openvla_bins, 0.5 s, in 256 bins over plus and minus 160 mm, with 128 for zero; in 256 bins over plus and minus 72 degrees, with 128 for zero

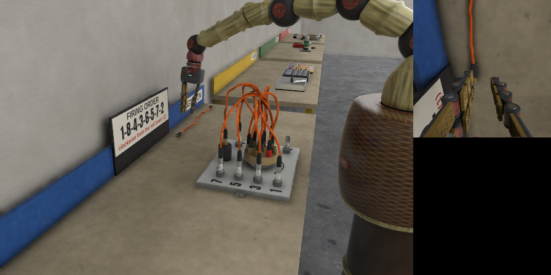R -83 -128 1522, -15 94 30, 93 24 -28, 27. Base. Camera 572, 1 -93 -37

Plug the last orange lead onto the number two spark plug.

118 161 147 128 137 134 52 128 128 128
